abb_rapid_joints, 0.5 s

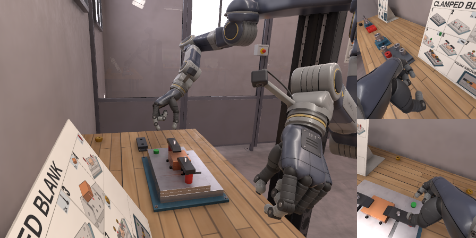R joints 91 77 -127 124 14 -41 103, 401 -249 966, 18 39 -90, 91 -41 0, 26, tips 15 18 124, 16 75 126, 6 44 74, -10 41 66, -21 39 59. L joints 14 18 -16 101 -8 -77 56, 561 222 986, 30 -30 -91, -70 -71 0, 22, tips 17 -21 106, 17 -72 108, 6 -44 74, -10 -41 66, -21 -39 59. Torso joints 679. Base. Camera 871 383 1212, -62 -74 -27, -77 63 3
T_ROB_R: MoveAbsJ [90.6,77.1,-126.7,124.3,14.5,-40.6,103.3], vmax, fine, tool0;
T_ROB_R: g_MoveTo 26.4;
T_ROB_R: Set_thumb [15.3,18.3,124.5];
T_ROB_R: Set_index [15.6,75.4,125.5];
T_ROB_R: Set_middle [6.0,43.8,74.0];
T_ROB_R: Set_ring [-9.7,40.6,66.0];
T_ROB_R: Set_little [-21.4,39.3,59.3];
T_ROB_L: MoveAbsJ [14.3,18.4,-16.4,100.7,-8.2,-76.7,56.0], vmax, fine, tool0;
T_ROB_L: g_MoveTo 21.5;
T_ROB_L: Set_thumb [16.9,-21.4,106.3];
T_ROB_L: Set_index [16.6,-72.1,107.8];
T_ROB_L: Set_middle [6.2,-43.7,73.8];
T_ROB_L: Set_ring [-9.6,-40.6,66.2];
T_ROB_L: Set_little [-21.1,-39.0,59.4];
Set_torso [678.8];
Set_base [0.0,0.0,0.0];

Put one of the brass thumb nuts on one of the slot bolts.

T_ROB_R: MoveAbsJ [89.7,78.4,-126.3,124.3,15.5,-40.7,103.8], vmax, fine, tool0;
T_ROB_R: g_MoveTo 30.4;
T_ROB_R: Set_thumb [15.3,14.3,125.5];
T_ROB_R: Set_index [15.7,80.4,126.5];
T_ROB_R: Set_middle [6.0,43.8,80.0];
T_ROB_R: Set_ring [-9.8,40.6,65.8];
T_ROB_R: Set_little [-21.2,39.3,59.3];
T_ROB_L: MoveAbsJ [14.3,18.4,-16.4,100.8,-8.2,-76.8,56.0], vmax, fine, tool0;
T_ROB_L: g_MoveTo 22.0;
T_ROB_L: Set_thumb [16.9,-21.3,106.3];
T_ROB_L: Set_index [16.4,-72.3,107.6];
T_ROB_L: Set_ring [-9.7,-40.6,66.4];
T_ROB_L: Set_little [-21.1,-39.5,58.6];
